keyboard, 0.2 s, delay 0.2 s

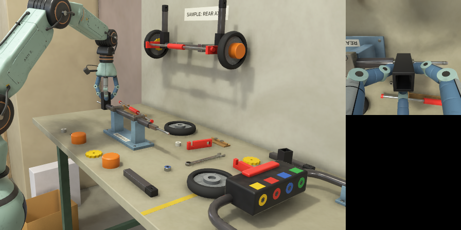R -283 282 1369, -1 100 -2, -11 2 99, 27, tips 0 -22 145, 21 11 145, -16 9 146. Base. Camera 422, 1 25 97, 100 -2 0

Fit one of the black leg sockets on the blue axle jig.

> d1 s1 x15 thumb 0 2 -2 index -3 -2 -3 middle 2 -1 -2
